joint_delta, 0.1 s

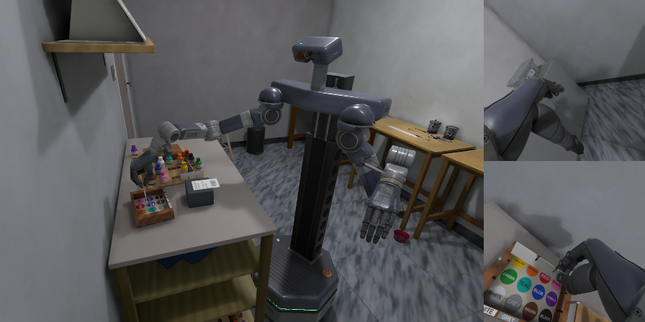R joints 38 73 -62 60 39 -69 33, 696 -335 122, 6 -2 -100, 95 -30 6, 0, tips 15 41 123, 24 52 125, 7 52 125, -10 43 56, -22 42 51. L joints 99 37 -42 129 56 -99 -5, 341 420 171, 20 4 -98, -96 -17 -20, 96, tips 15 12 123, 21 -106 124, 4 -106 125, -13 -107 122, -28 -104 102. Torso joints 519. Base. Camera 1049 589 680, -63 -64 -44, -72 69 3

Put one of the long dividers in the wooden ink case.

R501470493495481532501500t505536478i495480490m498482488r500499500l500500500 L500500500500500500500500 B500500500
